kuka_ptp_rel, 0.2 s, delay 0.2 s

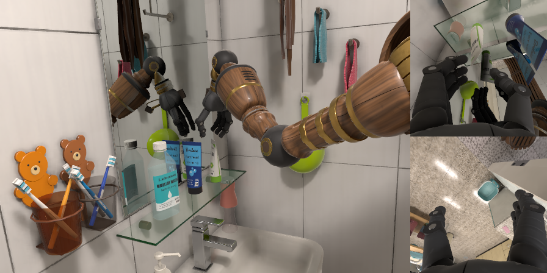R joints 8 107 91 -73 98 91, 426 -601 287, 0 0 -100, 0 100 0, 126, tips 0 -75 145, 23 74 147, 0 74 147, -23 74 147. L joints 57 13 73 2 -109 -78, 740 380 173, 34 15 -93, -36 93 2, 42, tips 0 31 145, 23 -29 146, 0 -29 146, -23 -29 147. Torso joints 929. Camera -292 684 390, 94 -26 -21, -28 -96 -7

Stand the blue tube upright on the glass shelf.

R: PTP_REL {A1 -0.36, A2 0.32, A3 -0.07, A4 0.29, A5 -0.32, A6 -0.06}
L: PTP_REL {A1 -6.25, A2 0.52, A3 12.45, A4 -5.35, A5 -0.63, A6 4.60}
L: GRIP(41.7)
